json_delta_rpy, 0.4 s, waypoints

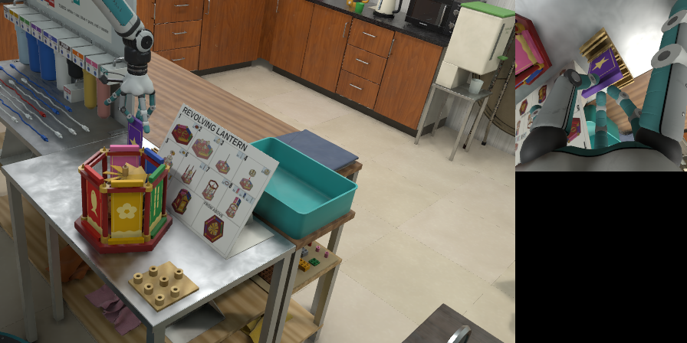R 662 22 1000, 0 0 -100, 100 -7 0, 20, tips 0 -18 147, 111 -36 131, 11 15 147, -11 15 147, -111 -36 131. Base. Camera -258 -1159 1715, 70 51 -50, 65 -75 14

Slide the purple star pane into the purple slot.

{"arm": {"position": {"x": 0.4, "y": 0.2, "z": -3.4}, "rotation": {"roll": 0.0, "pitch": -0.1, "yaw": 0.0}, "grip": 0.00, "thumb": {"thumb_x": 0.0, "thumb_y": 5.8, "thumb_z": -0.3}, "index": {"index_x": 1.8, "index_y": -0.4, "index_z": -1.8}, "middle": {"middle_x": -4.9, "middle_y": -7.1, "middle_z": 0.2}, "ring": {"ring_x": 5.0, "ring_y": -6.7, "ring_z": 0.2}, "little": {"little_x": -2.0, "little_y": -0.8, "little_z": -2.1}}}
